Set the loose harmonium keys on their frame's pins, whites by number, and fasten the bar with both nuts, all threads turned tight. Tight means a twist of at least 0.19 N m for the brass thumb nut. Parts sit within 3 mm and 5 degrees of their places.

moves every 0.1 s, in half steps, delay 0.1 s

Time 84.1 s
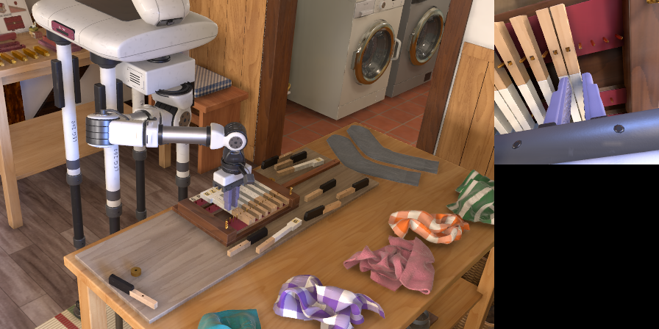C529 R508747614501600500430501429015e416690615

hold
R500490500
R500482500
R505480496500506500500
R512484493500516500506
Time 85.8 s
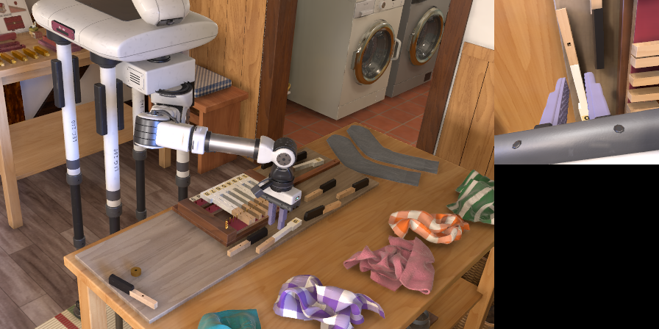C529 R540745592501600501422501563021e451685608

R500500500
hold
R500502500
R500506500
R500514500
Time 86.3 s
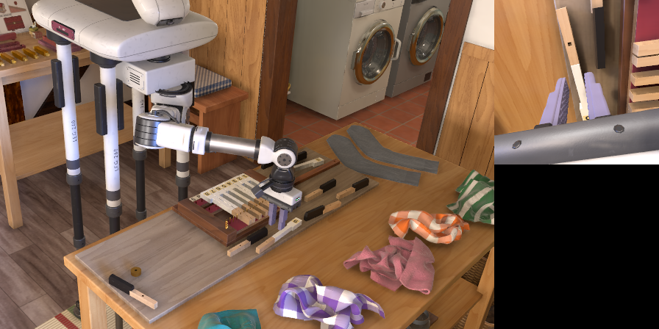C529 R541745592501600501422500563021e451685608

R500524500
R500530500498502501500
R500532503
R500530503500500500500
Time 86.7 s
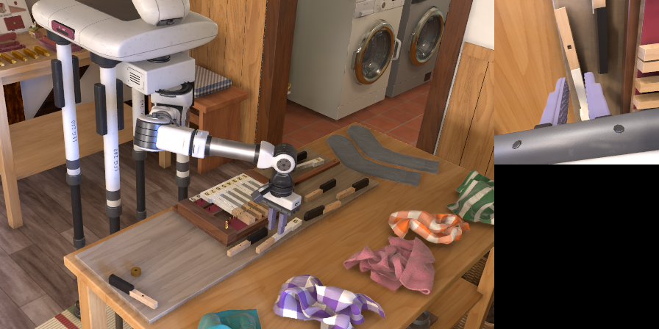C529 R541750592501600500423500564021e451687607

R500526500
R499518498
R500510500
hold
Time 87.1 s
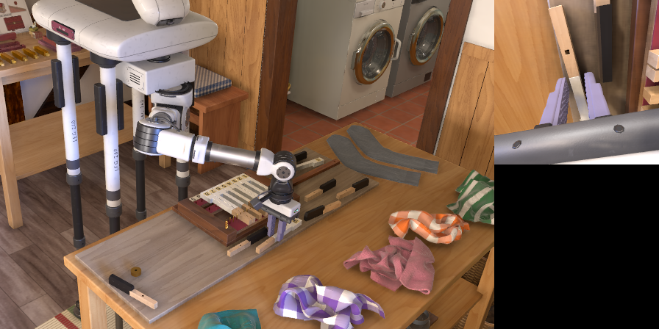C529 R540755592501600501423500564021e451689607

hold
R500500500500500500486
hold
hold
hold
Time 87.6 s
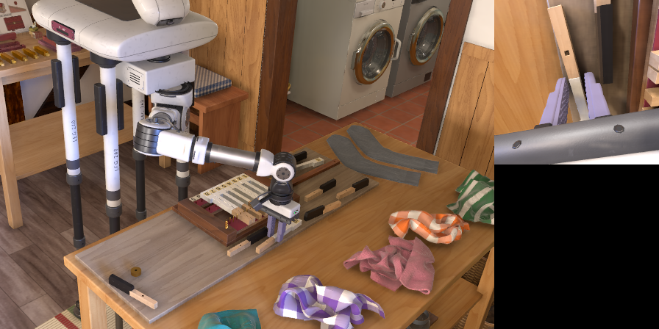C529 R541755592501600501423500564019e451689607

hold
hold
hold
R500500500500500500504
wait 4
R500488500
R500470500
R494442502500494500500
